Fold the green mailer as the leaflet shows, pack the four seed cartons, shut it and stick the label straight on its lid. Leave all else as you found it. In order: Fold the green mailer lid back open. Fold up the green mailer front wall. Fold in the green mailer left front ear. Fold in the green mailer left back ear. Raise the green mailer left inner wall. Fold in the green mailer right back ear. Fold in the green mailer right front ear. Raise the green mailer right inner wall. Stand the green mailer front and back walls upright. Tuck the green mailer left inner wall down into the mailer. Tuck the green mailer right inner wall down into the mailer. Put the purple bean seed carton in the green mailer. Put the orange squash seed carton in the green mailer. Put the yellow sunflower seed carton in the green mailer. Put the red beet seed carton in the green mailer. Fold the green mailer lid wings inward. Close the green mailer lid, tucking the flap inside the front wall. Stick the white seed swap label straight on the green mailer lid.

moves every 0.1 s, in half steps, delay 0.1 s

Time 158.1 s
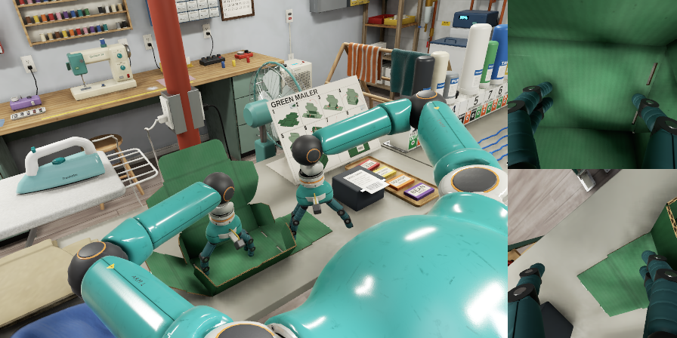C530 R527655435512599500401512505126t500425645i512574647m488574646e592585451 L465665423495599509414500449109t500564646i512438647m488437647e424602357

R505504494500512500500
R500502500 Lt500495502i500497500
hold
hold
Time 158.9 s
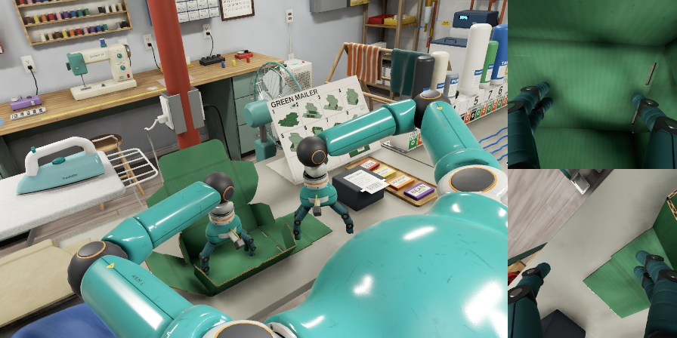C530 R528656435509600499402509515113t500435646i512564647m488564647e595585451 L465665423496600508414500450109t500562646i512435646m488437647e424602358

R501502504503504510500t500507500i500489500m500489500 L493454531514500506500t500502500i500502500
R502504506502504508500t500506500i500489500m500489500 L484440559522500512500t500504499
R500504506502506508500t500506500i500490500m500489500 L482436572525500515500i500501500
R499504504502506508500t500506500i500489498m500489496 L482438572528500517500
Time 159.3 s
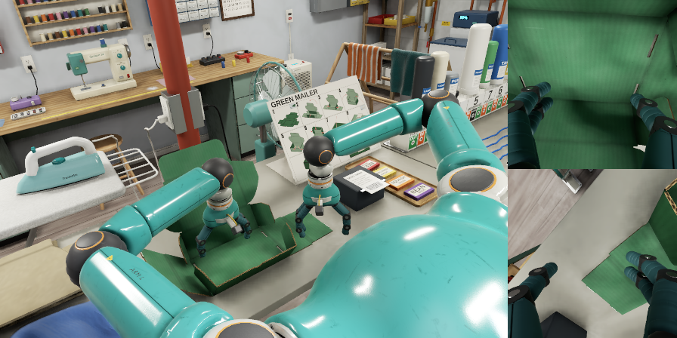C530 R528656436503600501402503518091t500443646i512552647m488551647e599585450 L463654432490597520414502450109t500563646i512436647m488437647e425598359

R501504504502504508500t500507500i500489494m500489492 L482436572528498519500e518462518
R501504504500504508500t500508499i500488488m500487485 L481438570528498517500
R502504506502504508500t500509497i500488486m500490488 L482450566524500516500
R500504506502504508500t500509493i500496493m500496493 L484466559519500513500
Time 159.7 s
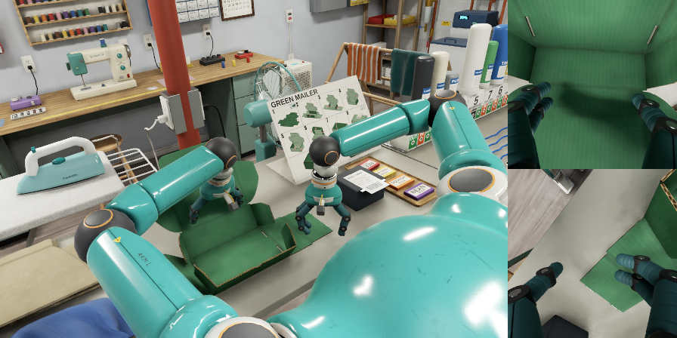C530 R528657437497600502403496522066t500452645i512536638m488535636e602585449 L458640448477589539414501449110t500564646i512437647m488437647e429590363

R499504504502504508500t500509491i500497495m500498497 L482492545511500507500
R499504504503506510500t500511487 L483514534505500503500
R501504504503506510500t500509495i500499499m500498499 L481524528
R501504504502504508500t500506501i500494497m500494498 L483522528
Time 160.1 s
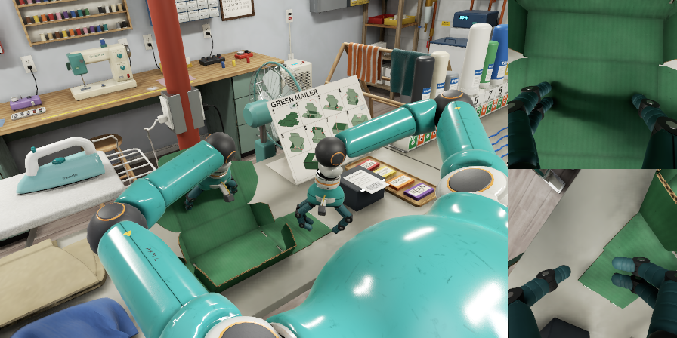C530 R528658438490599505404489526048t500466634i512531631m488531631e606585448 L454639458473585545414500449110t500564646i512437647m488437647e433590366

R500502506502504508500t500497502i500500499m500500499 L490514515
R500502506502504508500t500500495m500501500 L497506505
R501504504502504508500t500502497i500498500m500499500
R501504504502504508500t500499498i500501501m500502501
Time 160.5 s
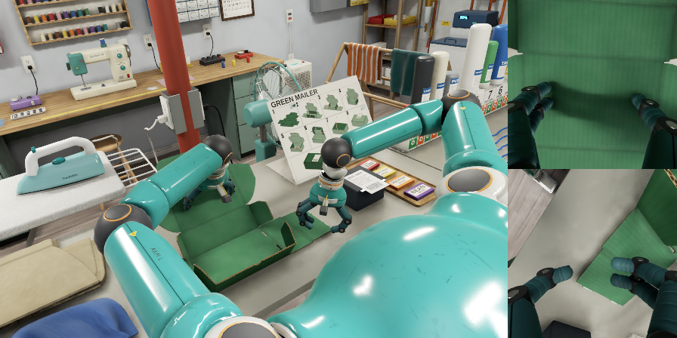C530 R528658439485599507405483528046t500467632i512530630m488530630e609585446 L452641461473585545414500449110t500564646i512437647m488437647e435592368

R501502504502506508500t500500498
R499502504503506510500
R500504506503504510500i500501500m500501500
R502504506502504508500
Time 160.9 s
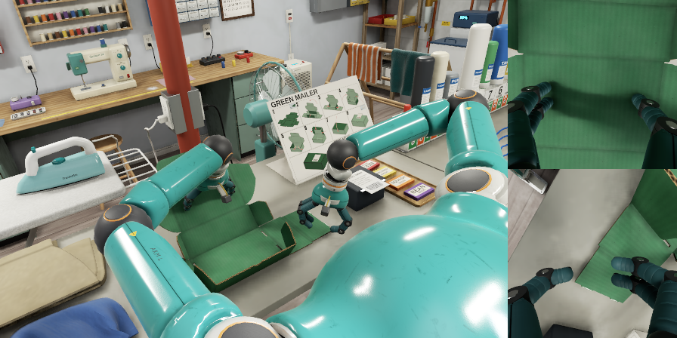C530 R528658440478597509408477531046t500468630i512530631m488531631e612585445 L453641461473585545414500449110t500564646i512437647m488437647e435592368

R499504504502504508500
R499504504502504508500
R501504504500506508500
R502502506502506508500
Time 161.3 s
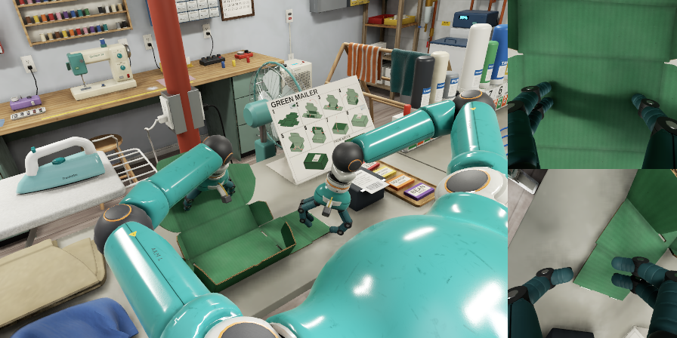C530 R528659442473596512411471534046t500468629i512531631m488531630e615585444 L452641460473585545414500449110t500564646i512437647m488437647e435592367

R500502506502504508500
R499504504502504508500
R501504504502504508500
R501506504503504510500
